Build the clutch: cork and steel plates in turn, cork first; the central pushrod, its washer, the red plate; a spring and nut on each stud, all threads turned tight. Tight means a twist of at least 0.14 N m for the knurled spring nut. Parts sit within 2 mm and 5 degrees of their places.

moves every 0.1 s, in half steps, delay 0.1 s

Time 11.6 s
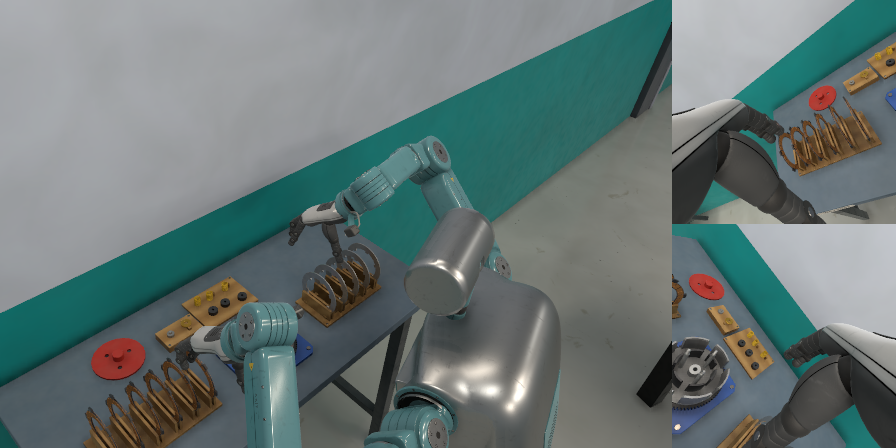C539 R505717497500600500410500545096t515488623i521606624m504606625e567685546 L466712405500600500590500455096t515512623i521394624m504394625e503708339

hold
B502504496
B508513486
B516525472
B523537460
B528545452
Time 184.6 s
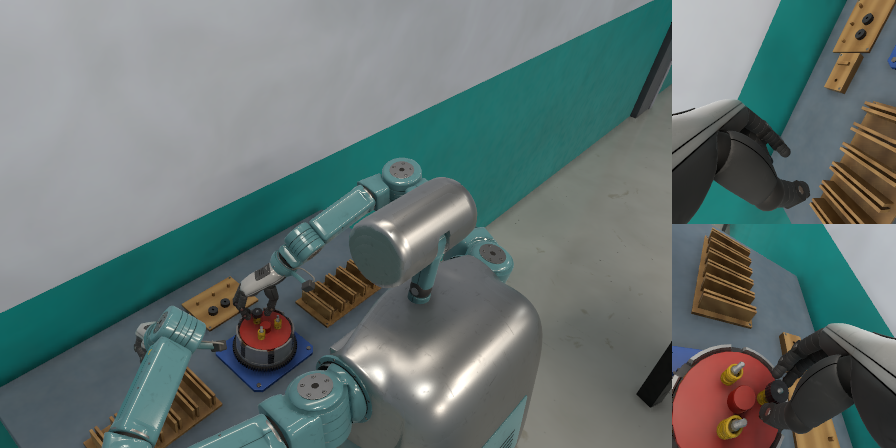C539 R474761487501600500403501477030t515524625i524569625m506569625e554695536 L428740427478597486553500415021t515478625i515428626m506457574e446702341

R497498501501428503500
R500500500500434500500
R503500499500458500500
R503500499500482500500
R501500498
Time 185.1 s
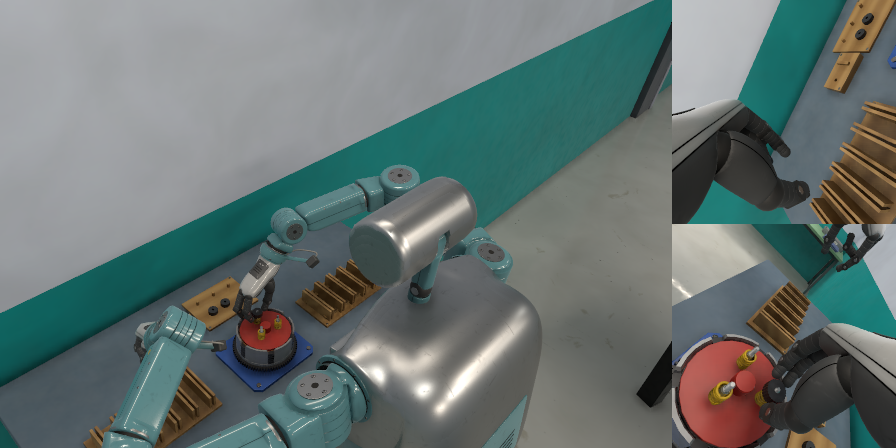C539 R474760487500600500430500428030t515524625i524569625m506569625e553700535 L428740427478597486553500415021t515478625i515428626m506457574e446702341

hold
hold
hold
Rt500503500i500497500m500498500
Rt500505500i500495500m500495500
Rt500505500i500495500
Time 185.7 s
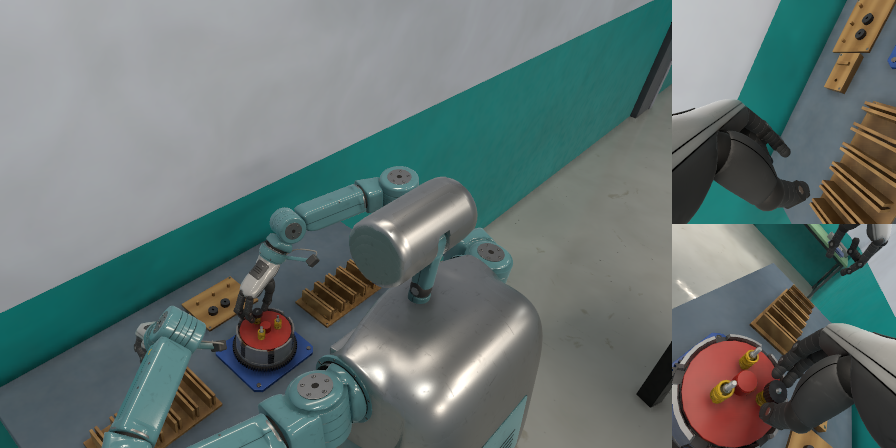C539 R474760487500600500432501427028t515525625i524568625m506569625e552700535 L428740427478597486553500415021t515478625i515428626m506457574e446702341

Rt500505500i500495500m500495500
Rt500500499i500495500m500495500
Rt500499500i500495500m500495500
Ri500500499m500495500
Rt500508499i499497499m500499499
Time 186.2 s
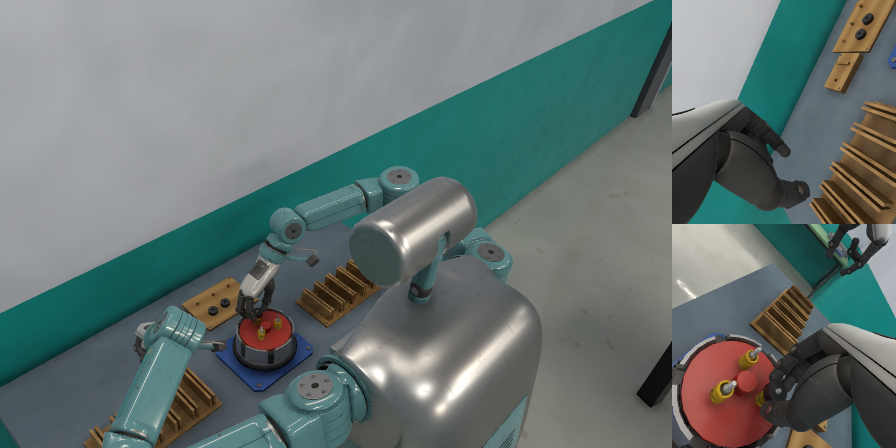C539 R474760487500600500432500427020t515526625i524562626m506562626e552700535 L428740427478597486553500415021t515478625i515428626m506457574e446702341

Rt502520494i499492497m500495497
Rt502524492i498490497m500493496
R500500500500504500500t502521493i498490497
R500500500500516500500i498489496m499491496
R500500500500528500500t502521493i498488496
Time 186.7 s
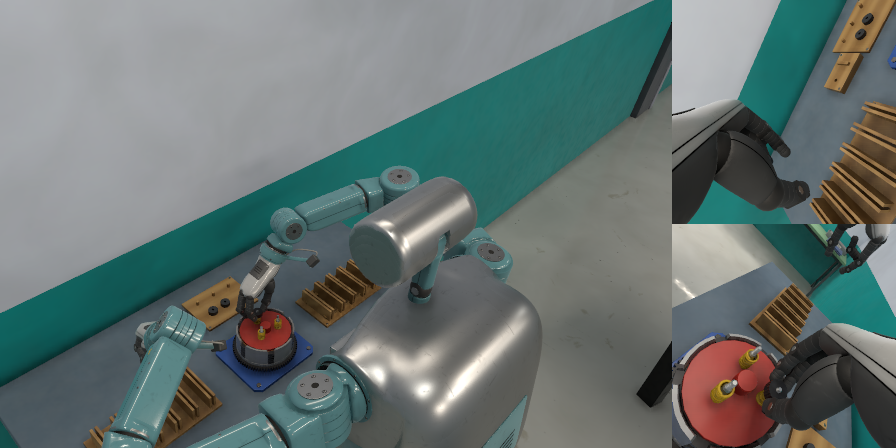C539 R474761487501600500430501429017t515530624i524562625m506561625e553700535 L428740427478597486553500415021t515478625i515428626m506457574e446702341

R498500499500536500500
R498500499500538500500
R498500499500538500500t504522492m500491496
R497500501500538500500t506525491i498488496m500489495
R499500502500538500500t508528489i498487495m500488494
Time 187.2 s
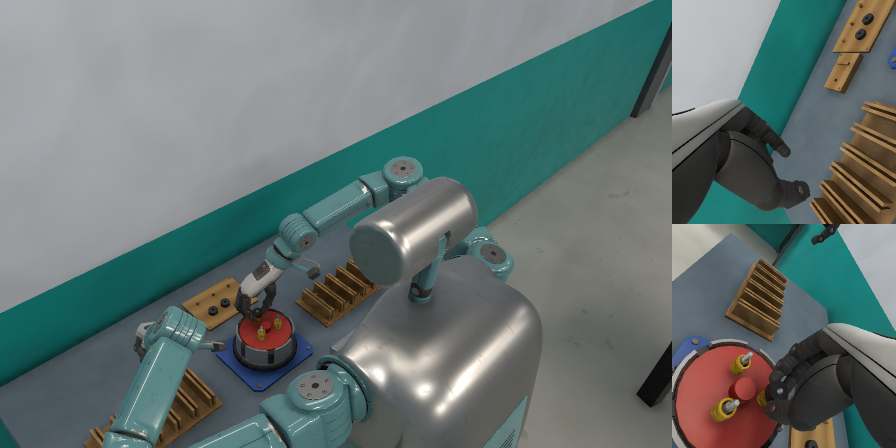C539 R474761487501600500411501455016t511530624i524560625m506561625e554694536 L428740427478597486553500415021t515478625i515428626m506457574e446702341

R499500502500536500500m500487494
R497500501500528500500t510528489
R497498501500520500500t511528489
R497498501500516500500
R500500500500498500500t513528489
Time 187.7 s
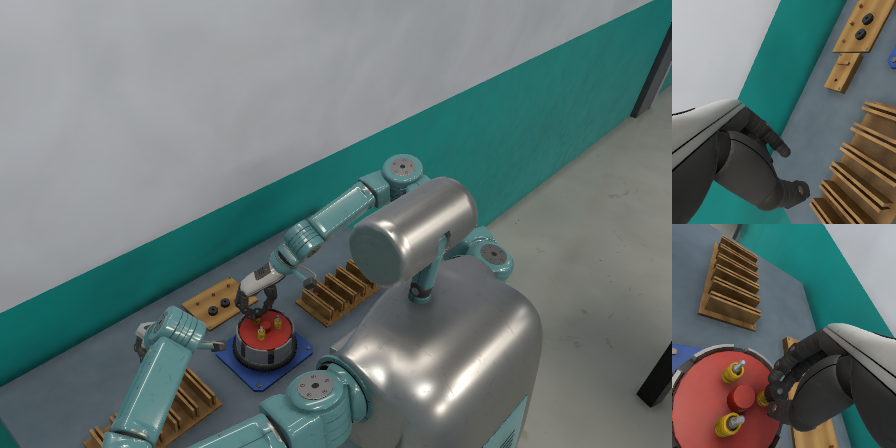C539 R474761487501600500402501479015t510531624i525559625m507562625e553692535 L428740427478597486553500415021t515478625i515428626m506457574e446702341

hold
hold
hold
Rt513529489m498486494
R500500500500504500500
R498500499500516500500t514529488i496487495
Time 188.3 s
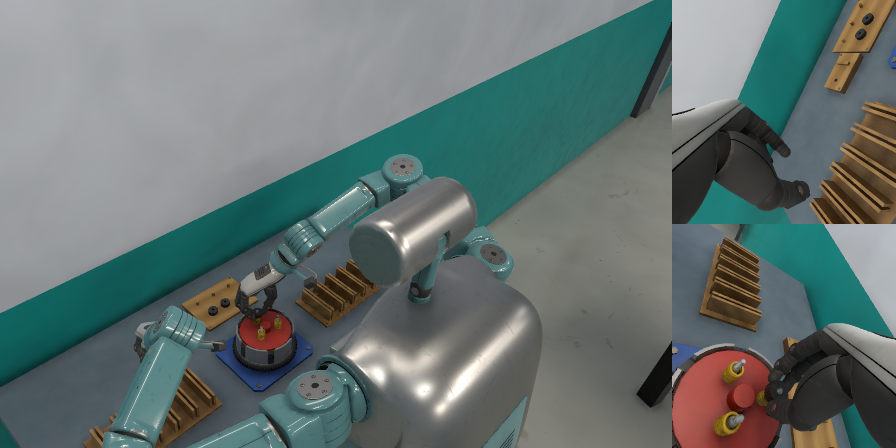C539 R474761487500600500403500476015t511531624i525559625m507562625e553692535 L428740427478597486553500415021t515478625i515428626m506457574e446702341

R498500499500530500500
R496500498500536500500
R496500498500536500500t515529488i496485494m501489494
R496500498500524500500
hold
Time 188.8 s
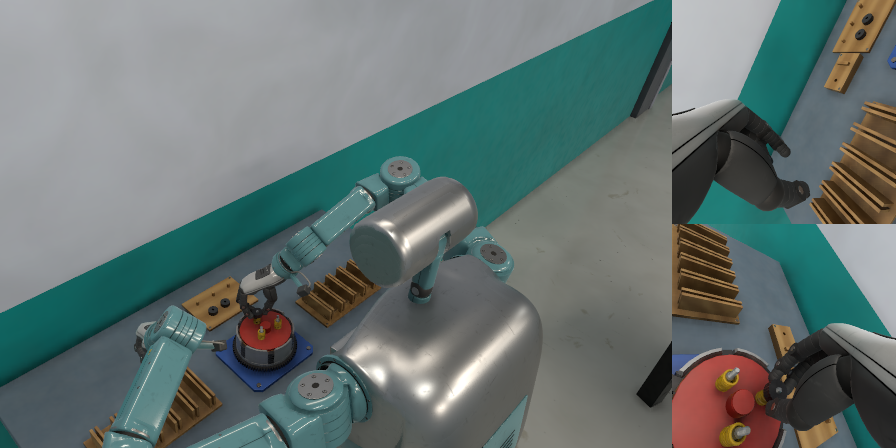C539 R474761488501600500400501502014t512531624i525561625m506558623e552693534 L428740427478597486553500415021t515478625i515428626m506457574e446702341

Rm499491496
R499498493
R498500499
hold
R499500497t514530487i496483494m500494497
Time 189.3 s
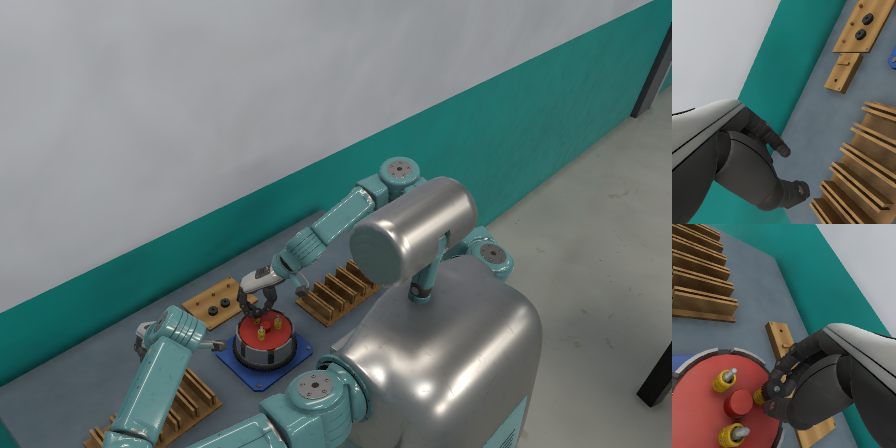C539 R474761488501600500400501503013t514530624i525561625m505555622e552693534 L428740427478597486553500415021t515478625i515428626m506457574e446702341

hold
Rt511525491i496484495m500497499
Rt505510498i498493498m500499500
Rt500499500i500500499m500501500
Rt500499500
Rt500499500i501502500m500502500
Rt501499500i500502500m500503500
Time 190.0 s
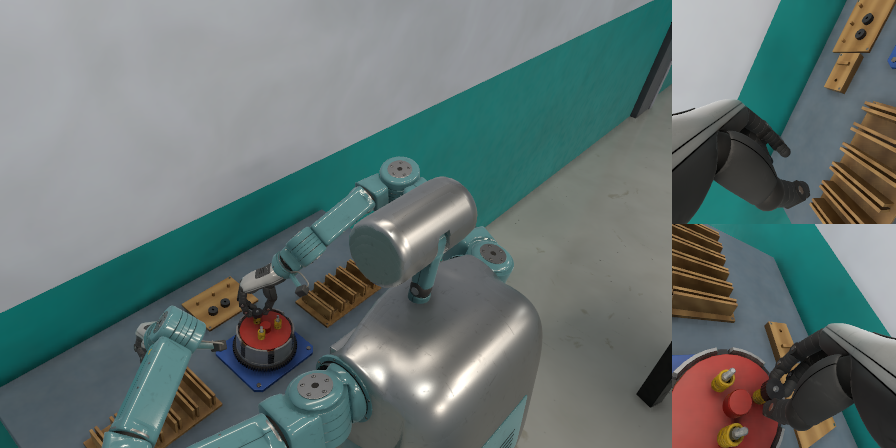C539 R474761488501600500400501503016t513528624i525563625m505556622e552693534 L428740427478597486553500415021t515478625i515428626m506457574e446702341

Rt501497499i500505500m500506500
Rt502495499i500506500m500511501
Rt502495500i499505500m501513502
Rt502497500m501508502
R500498500t501500501
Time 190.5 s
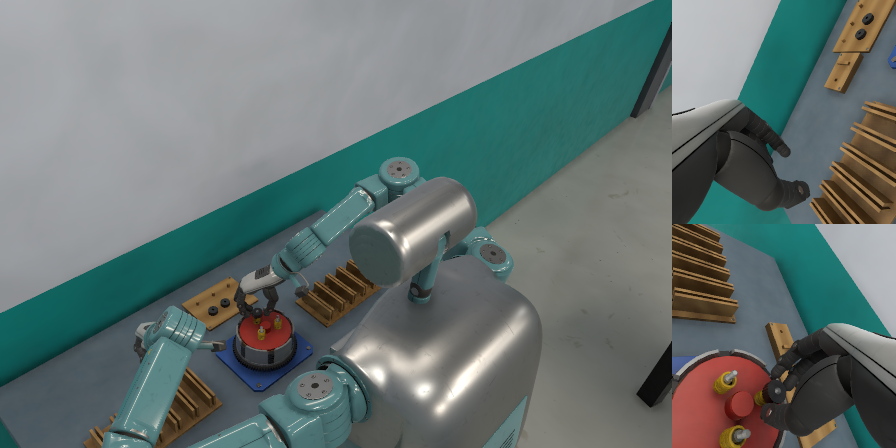C539 R473761488501600500400501503030t515523624i525569625m505567624e551694534 L428740427478597486553500415021t515478625i515428626m506457574e446702341

R496480505500502500500t500501500
R486456511500504500500
R469466537500506500500
R450496559500510500500
R442522573500512500500e487518494
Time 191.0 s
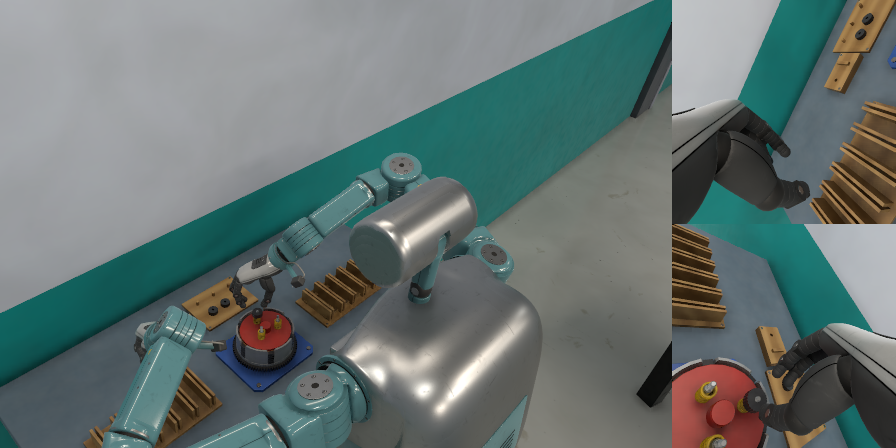C539 R470755491500600500400500506032t515523624i524570625m506570625e552691534 L428740427478597486553500415021t515478625i515428626m506457574e446702341

R441534575502512501500e481522489
R446544573502512501500e477532488
R450552565499512502500e474538484
R455562557499510502500
R465566546502510501500
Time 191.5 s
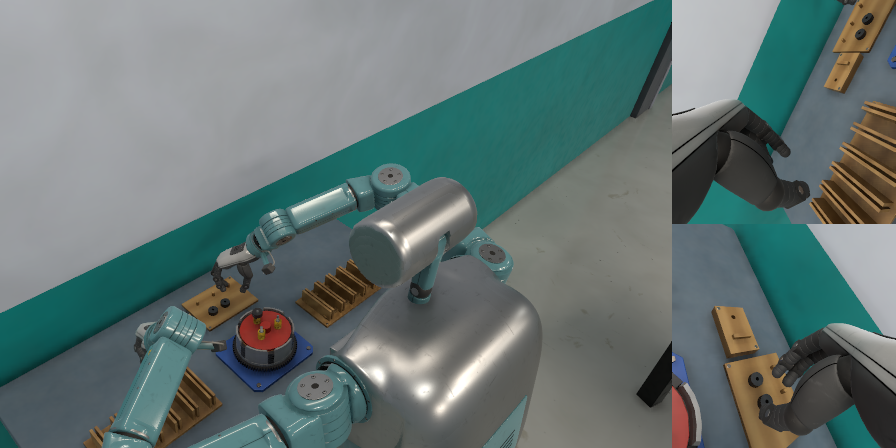C539 R456764510501600500401501517032t515523624i524570625m506570625e546698531 L428740427478597486553500415021t515478625i515428626m506457574e446702341

R478564530502508501500
R489556515
R496534505501502503500
R498514499
R499502497500502500500
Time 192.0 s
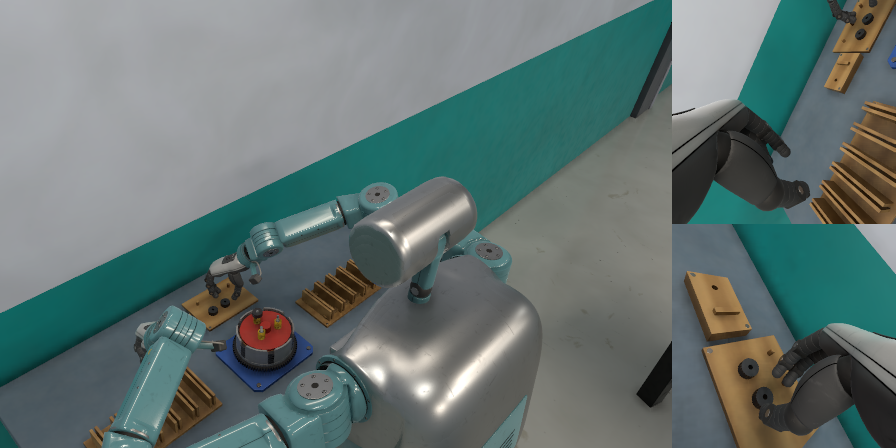C539 R450779518500600500403500522032t515523624i524570625m506570625e542708527 L428740427478597486553500415021t515478625i515428626m506457574e446702341

hold
R500498500500500500500
R500500500
R501512503
R500526504
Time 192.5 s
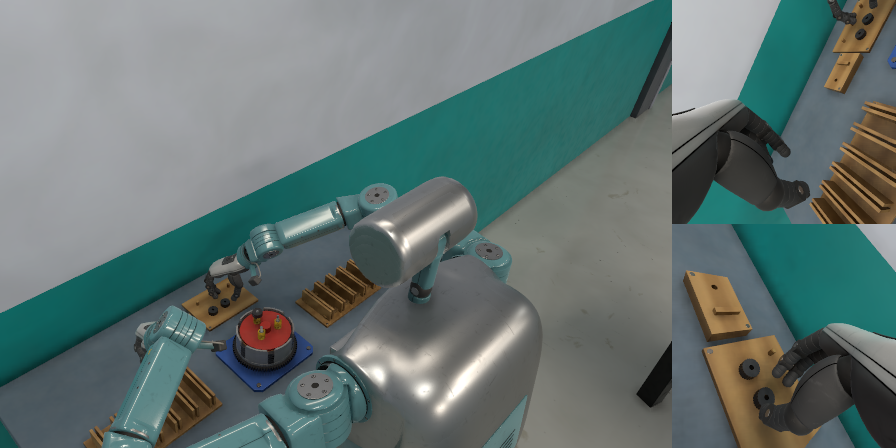C539 R450779517500600500403500523032t515523624i524570625m506570625e542708527 L428740427478597486553500415021t515478625i515428626m506457574e446702341

R501528503
R502522501
R500514500
hold
hold
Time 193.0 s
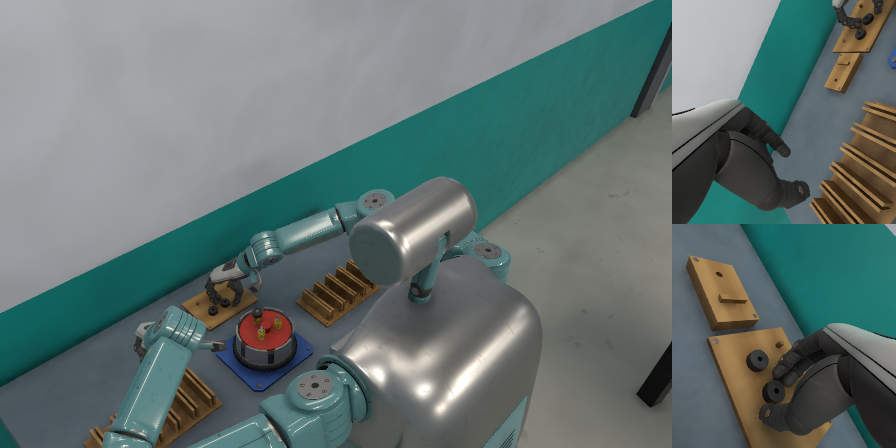C539 R450785518500600500403500523032t515523624i524570625m506570625e541712526 L428740427478597486553500415021t515478625i515428626m506457574e446702341

hold
Rt500504500i500496500m500497500
Ri500495500m500496500
hold
Rt500503500i500495500m500496500
Rt500503500i500495500m500496500
Rt500503500i500495500
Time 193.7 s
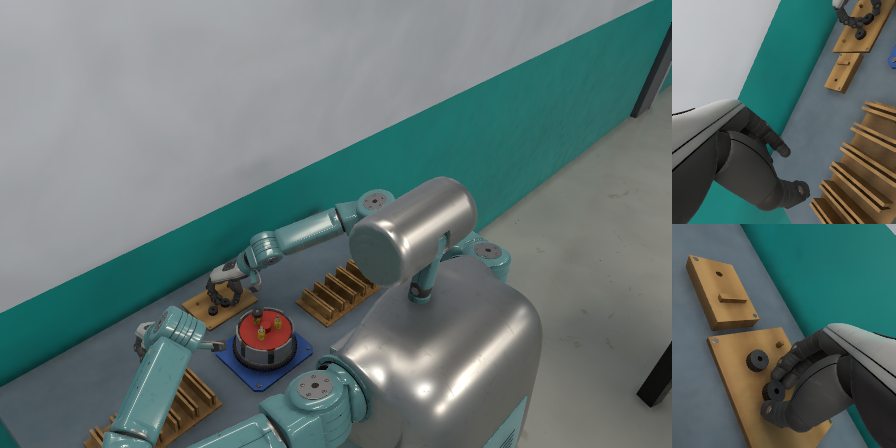C539 R450785518500600500403500523023t515527624i524565625m506566625e541712526 L428740427478597486553500415021t515478625i515428626m506457574e446702341

Rt500499501i500500499m500496501
Rt500499500m500496500
Rt500502500i500498500m500501500
Rt500507498i499496500m500500499
Rt500506499
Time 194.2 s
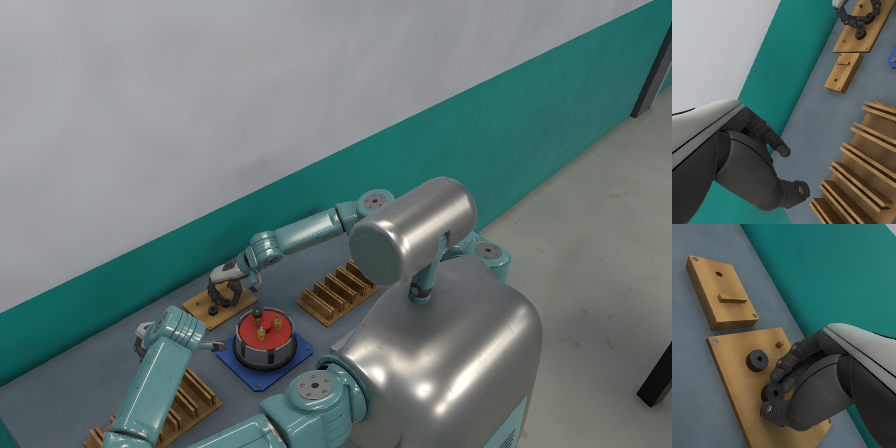C539 R450785518500600500403500523021t515527625i524563625m506562626e541712526 L428740427478597486553500415021t515478625i515428626m506457574e446702341

hold
R500490500m500498499e499486502
R501466498500498500500
R507440490500496500500
R518420473500494500500
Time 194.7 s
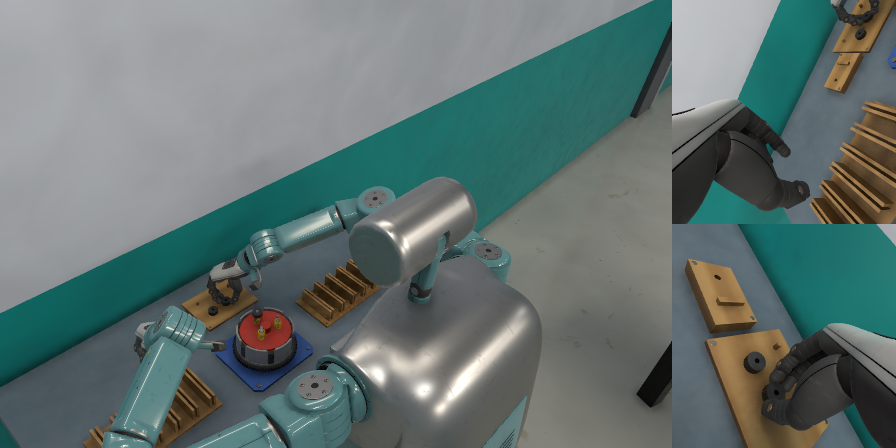C539 R450782518500600500403500522019t515528625i524562626m506563625e541709527 L428740427478597486553500415021t515478625i515428626m506457574e446702341

R529414454500492500500
R538422438500492500500e523440517
R546434431499492497500t501505499i500496499m500499500
R551444424499492497500t501506499
R553454418498492499500
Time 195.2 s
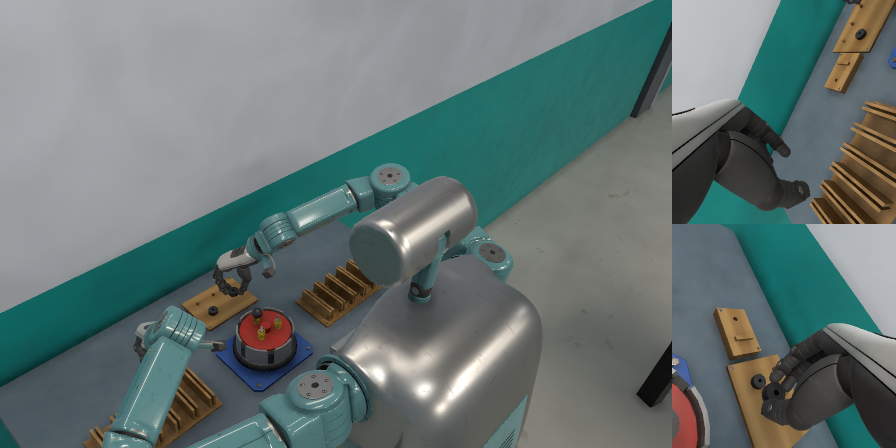C539 R458761505500600500401500516019t515528625i524562626m506563625e547695531 L428740427478597486553500415021t515478625i515428626m506457574e446702341

R552460416498492499500
R554468417501492498500e502468496
R554478417501492498500e493472490
R547492427499492497500e488488488
R532512446498494499500e490500493
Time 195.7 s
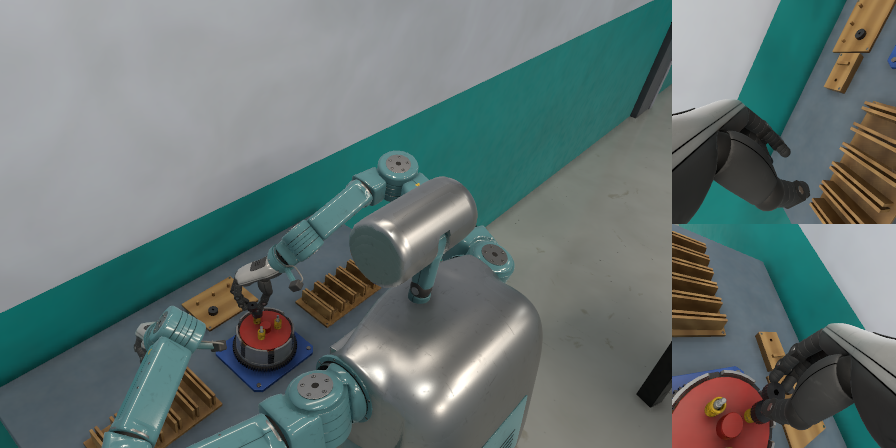C539 R473751483500600501400500509019t515529625i524562626m506563625e548688531 L428740427478597486553500415021t515478625i515428626m506457574e446702341

R521524468e491510496
hold
R502504496
hold
hold
R499502502
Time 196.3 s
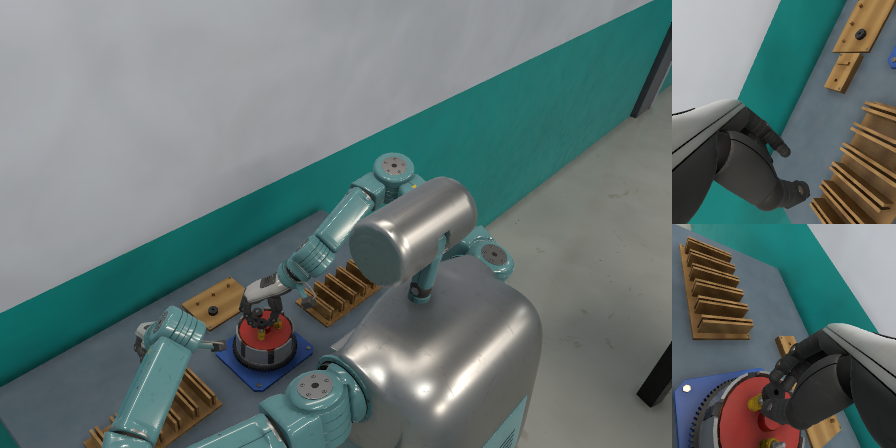C539 R478754475500600500400500506019t515529625i524562626m506563625e546689530 L428740427478597486553500415021t515478625i515428626m506457574e446702341

R499506502498498499500
R499510502
R499512502
R499512502
R500512500
